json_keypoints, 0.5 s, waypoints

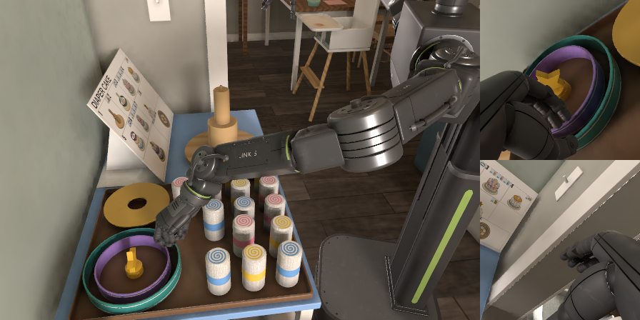R 478 -249 1174, 26 0 -97, 97 0 26, 81, tips 13 -10 103, 18 89 104, 3 89 105, -11 90 102, -24 88 86. L 589 470 862, 0 0 -100, -76 -65 0, 16, tips 13 -26 103, 19 -55 105, 5 -55 104, -9 -33 55, -18 -33 50. Base. Camera 331 942 1447, 19 -79 -59, -97 -23 0
{"right": {"points": [447.1, -248.7, 1289.9, 429.2, -248.6, 1161.0, 526.4, -248.7, 1186.7], "thumb": [12.6, -10.3, 103.3], "index": [17.7, 89.0, 104.3], "middle": [3.3, 89.5, 105.3], "ring": [-10.5, 89.9, 102.2], "little": [-23.7, 87.8, 85.8]}, "left": {"points": [588.9, 470.7, 982.0, 575.1, 458.6, 862.1, 602.6, 482.1, 862.0], "thumb": [13.1, -25.9, 103.3], "index": [19.4, -54.6, 104.6], "middle": [5.2, -54.7, 104.2], "ring": [-8.6, -33.3, 54.8], "little": [-18.0, -32.6, 49.7]}, "base": [0.0, 0.0, 0.000]}

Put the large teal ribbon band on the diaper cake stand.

{"right": {"points": [446.8, -248.8, 1289.7, 428.8, -248.5, 1160.9, 526.1, -248.7, 1186.6]}, "left": {"points": [587.9, 470.4, 972.0, 571.7, 456.3, 852.1, 604.0, 483.8, 852.0], "thumb": [12.8, -21.6, 104.0], "index": [19.8, -56.7, 105.0], "middle": [5.2, -56.7, 104.9], "ring": [-8.6, -33.5, 55.8], "little": [-17.8, -32.7, 50.6]}, "base": [0.0, 0.1, 0.000]}
